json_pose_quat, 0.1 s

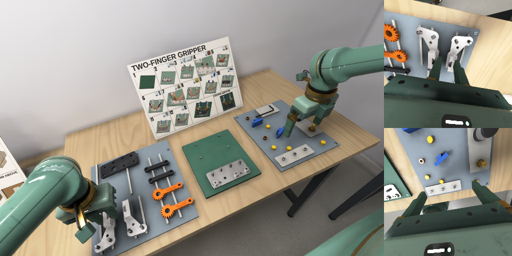R 418 -266 101, 0 1 -100, -2 -100 -1, 110. L 423 368 65, 1 -1 -100, 7 100 -1, 28. Base. Camera 161 178 556, 67 -20 -72, -39 -92 -10
{"right": {"position": [0.418, -0.266, 0.101], "rotation": [0.003, -1.000, 0.008, -0.001], "gripper": 0.110}, "left": {"position": [0.423, 0.368, 0.065], "rotation": [0.004, 0.037, 0.999, -0.005], "gripper": 0.028}, "base": [0.000, 0.000, 0.000]}

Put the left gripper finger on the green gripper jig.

{"left": {"position": [0.423, 0.382, 0.056], "rotation": [0.007, 0.010, 1.000, -0.002]}}
